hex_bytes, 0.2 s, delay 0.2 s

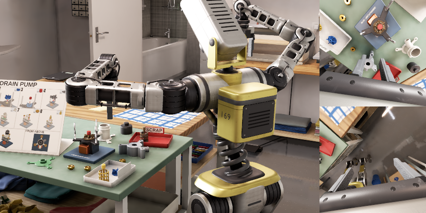R 350 345 2034, 0 100 0, 85 0 53, 110. L -194 536 1764, 0 100 0, -11 0 99, 36. Base. Camera 704, 0 27 96, 100 0 0

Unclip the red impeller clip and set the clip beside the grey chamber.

800800800800800800000951803845800800800ABD800800800
